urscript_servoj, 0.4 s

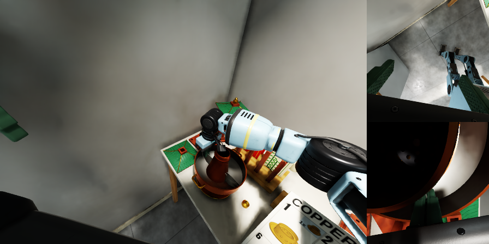R joints 98 9 -93 70 84 -84 -164, 532 -17 126, 0 0 -100, -72 69 0, 1. L joints 43 114 12 123 132 -107 37, 241 399 466, 0 0 -100, 0 -100 0, 110. Torso joints 480. Base. Camera 145 17 615, 77 16 -62, 20 -98 0
servoj([1.7088, 0.1496, -1.6181, 1.2222, 1.4616, -1.4610, -2.8659]) # right
rq_move(253) # right
servoj([0.7445, 1.9953, 0.2036, 2.1516, 2.3025, -1.8732, 0.6393]) # left
rq_move(0) # left
set_torso([0.480])
set_base([0.000, 0.000, 0.0000])

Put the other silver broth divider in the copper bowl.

servoj([1.7080, 0.1506, -1.6171, 1.2230, 1.4605, -1.4604, -2.8566]) # right
rq_move(213) # right
servoj([0.7455, 1.9954, 0.2040, 2.1513, 2.3031, -1.8737, 0.6392]) # left
set_base([0.000, 0.000, -0.0002])
